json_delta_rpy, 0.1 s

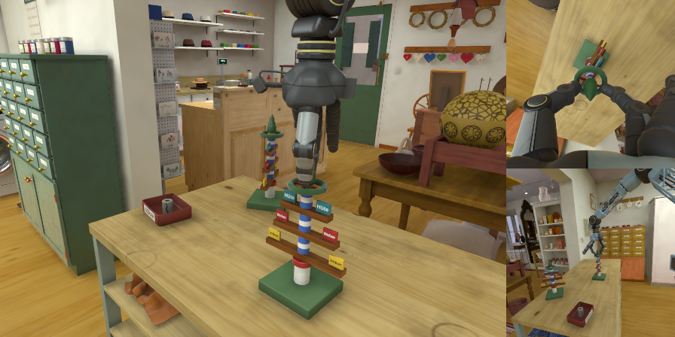R 465 -586 252, -1 0 -100, 100 7 -1, 32, tips 0 -29 176, 30 124 157, 0 27 178, -30 123 158. Camera -91 -700 431, 89 34 -31, 37 -93 1

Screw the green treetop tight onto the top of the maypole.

{"arm": {"position": {"x": -0.4, "y": 0.1, "z": 0.8}, "rotation": {"roll": 0.3, "pitch": 0.3, "yaw": 10.4}}}
